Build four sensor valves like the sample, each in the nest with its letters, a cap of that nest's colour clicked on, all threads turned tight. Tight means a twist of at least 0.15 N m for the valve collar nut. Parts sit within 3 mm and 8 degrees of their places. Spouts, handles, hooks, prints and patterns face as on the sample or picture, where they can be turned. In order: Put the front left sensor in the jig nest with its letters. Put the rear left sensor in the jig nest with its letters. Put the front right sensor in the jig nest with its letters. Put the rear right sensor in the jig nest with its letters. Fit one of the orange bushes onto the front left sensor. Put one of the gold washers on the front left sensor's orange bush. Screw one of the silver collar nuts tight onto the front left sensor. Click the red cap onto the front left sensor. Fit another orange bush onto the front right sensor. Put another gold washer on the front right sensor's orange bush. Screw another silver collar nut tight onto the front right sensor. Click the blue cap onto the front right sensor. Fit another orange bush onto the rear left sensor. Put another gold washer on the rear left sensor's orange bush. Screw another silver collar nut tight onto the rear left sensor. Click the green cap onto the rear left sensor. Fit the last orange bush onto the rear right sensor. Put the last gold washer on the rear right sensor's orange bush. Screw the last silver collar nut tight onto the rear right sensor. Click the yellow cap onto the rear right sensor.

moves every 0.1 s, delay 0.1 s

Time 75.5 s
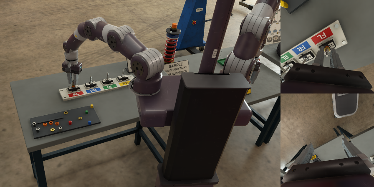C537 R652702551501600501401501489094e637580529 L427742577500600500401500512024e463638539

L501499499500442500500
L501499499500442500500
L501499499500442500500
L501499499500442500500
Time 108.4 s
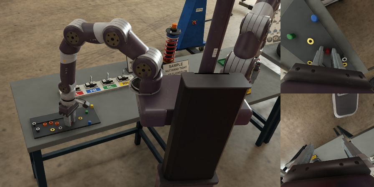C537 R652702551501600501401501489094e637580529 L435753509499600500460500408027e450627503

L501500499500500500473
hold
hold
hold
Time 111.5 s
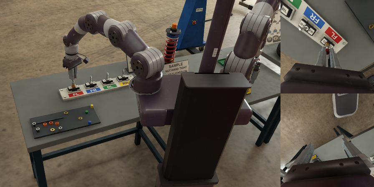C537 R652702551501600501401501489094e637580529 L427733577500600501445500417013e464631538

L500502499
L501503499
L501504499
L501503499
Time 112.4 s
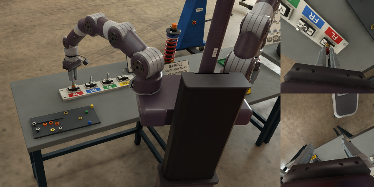C537 R652702551501600501401501489094e637580529 L427735577500600501445501416013e464633538

L501508499
L501509499
L501512499
L501515499
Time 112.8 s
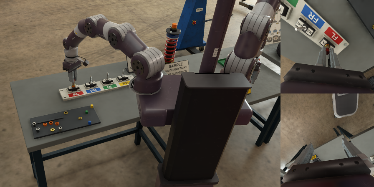C537 R652702551500600501401501489094e637580529 L427737577500600501445500416013e464635539

L501517499499500499500
L501518499
hold
hold
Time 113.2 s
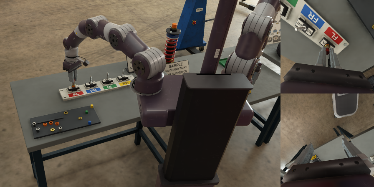C537 R653702551500600501401500489094e637580530 L427737577499600501445500416013e464636539

L501513499
L501508499
L501504499
L501500499
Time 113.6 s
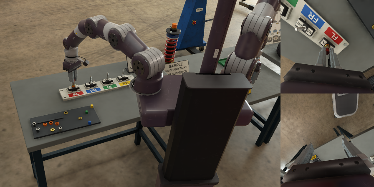C537 R652702551500600501401501489094e637580529 L427737577500600500445500416013e464636539

L501498499
L501497499
L501496499
hold
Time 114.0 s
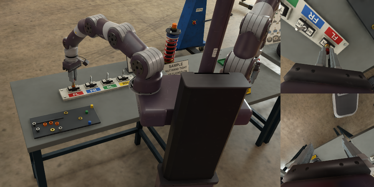C537 R651702551501600500401501489094e637580529 L427737577500600500445500416013e464635539

hold
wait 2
L501500499
L501501499
L501501499
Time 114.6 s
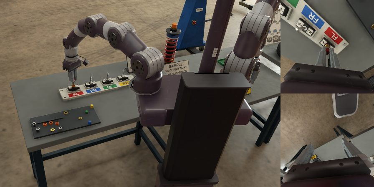C537 R652702551501600501401501489094e637580529 L427737577500600500445500416013e464634539

L501500499500500500514
hold
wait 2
L501498499
L500491498
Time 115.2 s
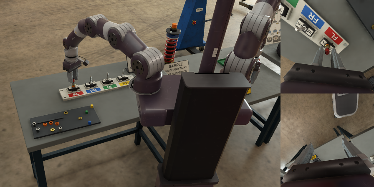C537 R652702551501600501401501489094e637580529 L427737577500600500445500416027e464635539

L500484495
L500482484
L499485471
L497496458500499500500
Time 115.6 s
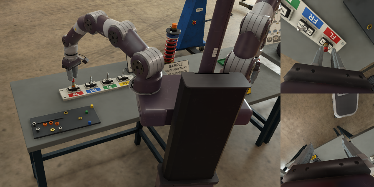C537 R652702551501600500401501489094e637580529 L427732574500600500445500416027e464629537

L497507450500498500500
L497513447500498500500
L496514447500498500500
L496514446500498500500
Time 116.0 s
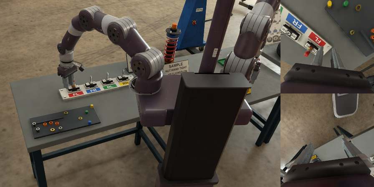C537 R652702551501600501401501489094e637580529 L425734555500600501447500415027e460622527

L497513446499498500500
L497513446499498500500
L496513447500498500500
L496513448500498501500
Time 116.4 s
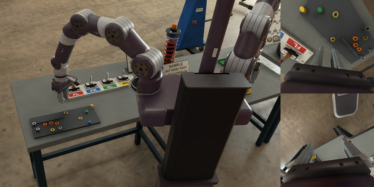C537 R652702551501600500401501489094e637580529 L422739535500600501449501414027e454622515

L497512450499498501500
L498510457
L499509467499499500500
L499508480
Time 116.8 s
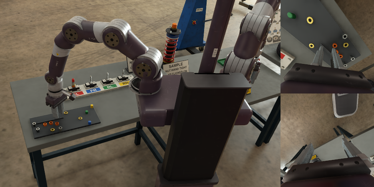C537 R651702551501600501401501489094e637580529 L420745511500600501451501413027e449625502

L499506491
L500503498
hold
L501499500
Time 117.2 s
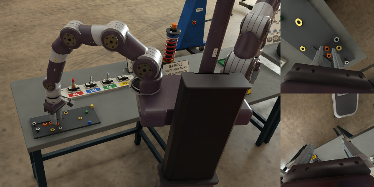C537 R651702551501600501401501489094e637580529 L419748506500600500452500412027e447627499

hold
hold
hold
L501502500
L501505500
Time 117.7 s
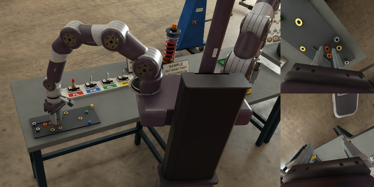C537 R652702551501600501401501489094e637580529 L419748506500600500452500412027e447627499

L501508499
L500509499
L500508500
L501505500
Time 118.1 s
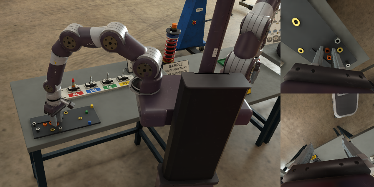C537 R652702551501600501401501489094e637580529 L419752506500600500452500412027e447630499

L501502500
hold
hold
L501499499500500500473
hold
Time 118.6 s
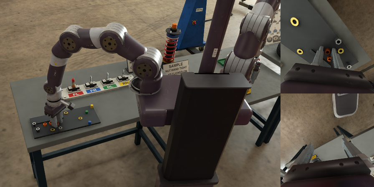C537 R652702551501600501401501489094e637580529 L419753506500600500452500412027e447632499

hold
hold
L500498500
L501492503
L504486508
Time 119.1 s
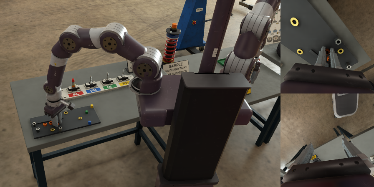C537 R652702551501600501401501489094e637580529 L419753506500600500452500412015e447632499

L509485522
L514486537
L517487546500501500500
L518487550501502500500
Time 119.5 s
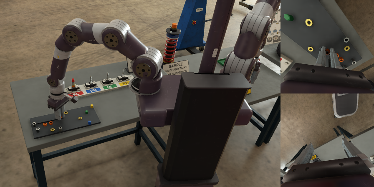C537 R651702551501600501401501489094e637580529 L422748513499600500452500412015e450626506

L518487552
L518488551501502499500
L518487550
L518487551501502500500
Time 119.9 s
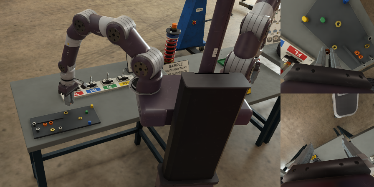C537 R652702551501600501401501489094e637580529 L430743534499600500450499413015e457623520

L518487551501502500500
L518487551500502499500
L518487551500502499500
L518487551501502500500
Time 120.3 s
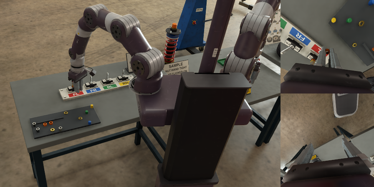C537 R652702551501600501401501489094e637580529 L439737559499600500447499415015e466621533

L517488550
L516488547501501499500
L514492539
L511497529501501500500
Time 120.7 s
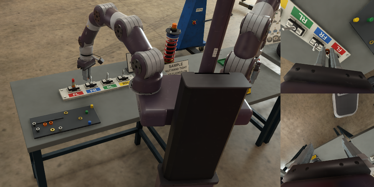C537 R652702551501600501401501489094e637580529 L447732580500600500446500416015e474623543

L506502516
L502505506
hold
hold
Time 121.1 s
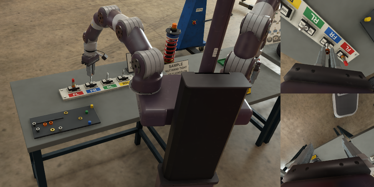C537 R652702551501600501401501489094e637580529 L450733589500600500445500416015e477626546

L500499499
hold
hold
L500501499
L500502499
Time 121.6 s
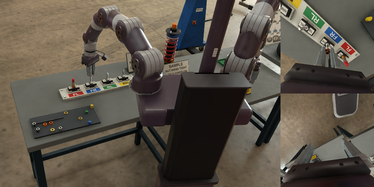C537 R652702551501600501401501489094e637580529 L450733589500600501445500416015e477627546

L500502499
L501503499
L501505499
L500506499
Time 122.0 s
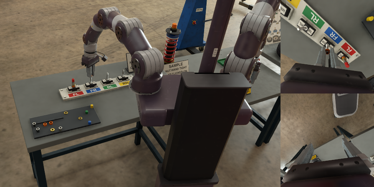C537 R652702551501600501401501489094e637580529 L450735589500600501445500416015e477628547

L500504499
hold
hold
L500506499
